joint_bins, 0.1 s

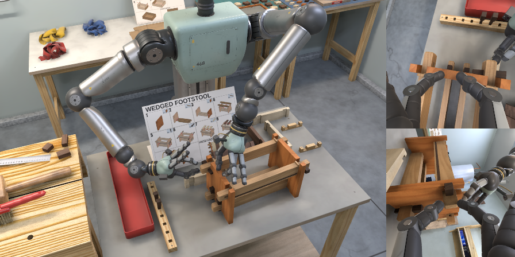R joints -7 67 -47 105 15 50 43, 398 -186 997, 43 89 13, -5 -12 99, 23, tips 0 -21 145, 23 103 129, 0 19 146, -23 101 131. L joints 120 4 -133 109 -19 -3 -160, 499 -115 1057, 22 -46 -86, -97 -16 -17, 19, tips 0 19 145, 23 -102 129, 0 -18 147, -23 -102 129. Torso joints 843. Base. Camera 1290 -478 1995, -72 24 -65, 34 94 -3

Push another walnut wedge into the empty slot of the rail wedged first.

128 137 133 126 120 128 150 45 128 128 128 128 128 128 128 128 128 128 128 128 128 128 128 128 128 128 128 59 128 128 128 128 128 128 128 128 128 128 128 128 128 128 128 128
